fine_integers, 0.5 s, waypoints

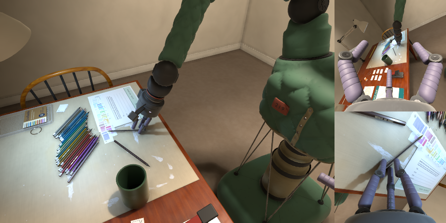R 671 -219 20, 40 -17 -90, 83 -35 44, 20. L 487 249 320, 28 -96 -7, -96 -27 -10, 102. Camera 789 333 552, -30 -71 -64, -91 42 -3
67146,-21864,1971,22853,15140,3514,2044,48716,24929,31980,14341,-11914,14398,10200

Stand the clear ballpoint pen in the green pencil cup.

67374,-21306,3000,23214,14711,3741,0,48916,24858,31917,14348,-11927,14391,10200
